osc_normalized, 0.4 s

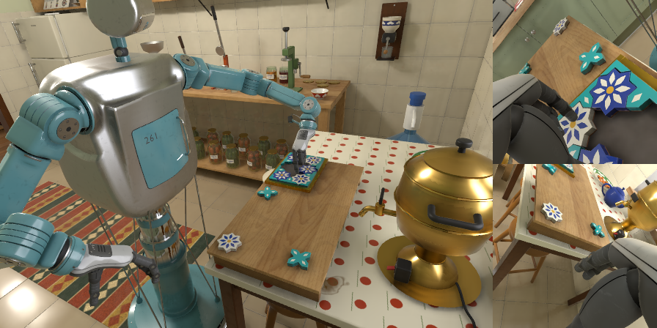R 307 -369 196, 0 0 -100, 57 82 0, 96, tips 15 -12 123, 21 106 124, 4 106 125. L 453 355 122, 6 0 -100, -1 100 0, 41, tips 15 -8 124, 15 -85 126, 6 -44 74. Base. Camera 750 -607 694, -42 77 -48, 89 45 -8

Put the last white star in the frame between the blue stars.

[0.000, 0.000, 0.000, 0.000, 0.000, 0.000, -1.00, 0.000, 0.000, 0.000, 0.000, 0.000, 0.000, 0.000, 0.000, 0.000, -0.093, -0.638, 0.060, 0.008, 0.026, 0.095, 0.14, 0.000, 0.000, 0.000, 0.000, 0.000, 0.000, 0.000, 0.000, 0.000, 0.000, 0.000, 0.000]
